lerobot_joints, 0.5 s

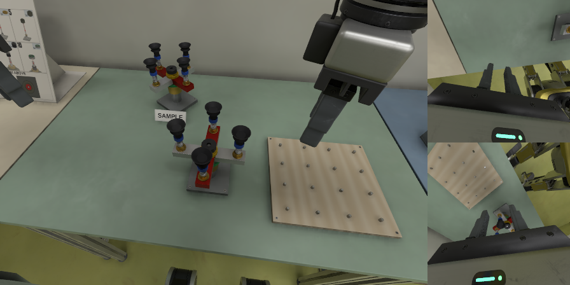R joints 104 37 -75 121 -65 102 22, 310 -102 1062, -5 4 -100, -91 41 6, 45. L joints 99 80 -73 119 -75 112 20, 330 349 1052, 0 0 -100, -38 -93 0, 25. Torso joints 378. Base. Camera 115 9 1245, 62 7 -78, 12 -99 0
{"right_j1.pos": 103.8, "right_j2.pos": 37.3, "right_j3.pos": -75.3, "right_j4.pos": 120.9, "right_j5.pos": -65.2, "right_j6.pos": 101.5, "right_j7.pos": 22.4, "right_grip.pos": 41, "left_j1.pos": 99.4, "left_j2.pos": 79.9, "left_j3.pos": -73.3, "left_j4.pos": 118.7, "left_j5.pos": -75.4, "left_j6.pos": 111.8, "left_j7.pos": 19.6, "left_grip.pos": 22, "t1.pos": 377.8, "forward.pos": 0.0, "left.pos": 0.0, "turn_left.pos": 0.0}

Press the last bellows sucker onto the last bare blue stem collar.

{"done": true}
